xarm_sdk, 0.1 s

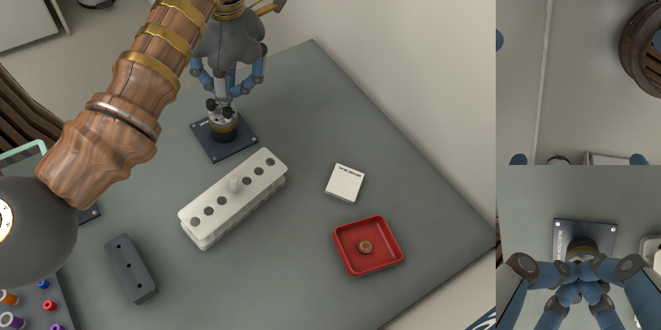R 633 -104 122, 0 0 -100, -9 -100 0, 4, tips 0 -12 175, 12 -1 175, 2 12 175, -12 2 176. L 468 356 108, 1 -1 -100, 0 -100 1, 195, tips 0 110 179, 110 0 179, 0 -110 179, -110 0 179. Base. Camera 688 -595 688, -1 50 -86, 100 6 2
right.set_servo_cartesian([632.9, -104.1, 122.3, 179.8, -0.1, -5.0])
right.set_gripper_position(16)
right.move_thumb(0.0, -11.9, 175.1)
right.move_index(12.1, -1.1, 175.5)
right.move_middle(1.6, 11.5, 175.3)
right.move_ring(-12.5, 2.1, 175.8)
left.set_servo_cartesian([468.2, 356.3, 108.1, 179.5, -0.3, 0.0])
left.set_gripper_position(850)
left.move_thumb(0.0, 109.8, 178.8)
left.move_index(109.8, 0.0, 178.8)
left.move_middle(0.0, -109.8, 178.8)
left.move_ring(-109.8, 0.0, 178.8)
base.move(0.0, 0.0, 0.0)

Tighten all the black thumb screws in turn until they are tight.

right.set_servo_cartesian([632.0, -102.8, 128.7, 180.2, -0.1, 12.5])
right.set_gripper_position(72)
right.move_thumb(0.0, -20.9, 178.1)
right.move_index(20.1, -0.1, 178.5)
right.move_middle(-0.4, 20.5, 178.3)
right.move_ring(-20.5, 0.1, 177.8)
left.set_servo_cartesian([467.6, 356.8, 108.3, 179.6, -0.4, 0.0])
